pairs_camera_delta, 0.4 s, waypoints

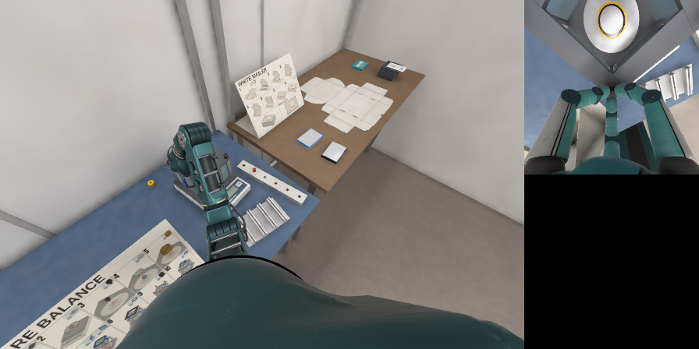R -231 20 708, 1 58 81, 93 29 -22, 10, tips 0 -12 151, 12 7 152, -11 6 152. Base. Camera 781, 0 -59 -81

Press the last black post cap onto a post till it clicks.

position x=+0 y=+9 z=+11 rotation rx=-0.3 ry=-0.1 rz=+0.1 grip=-10 thumb thumb_x=+0 thumb_y=+14 thumb_z=-8 index index_x=-19 index_y=-11 index_z=-12 middle middle_x=+19 middle_y=-9 middle_z=-11 | base forward=+0 left=+0 turn_left=+0.0
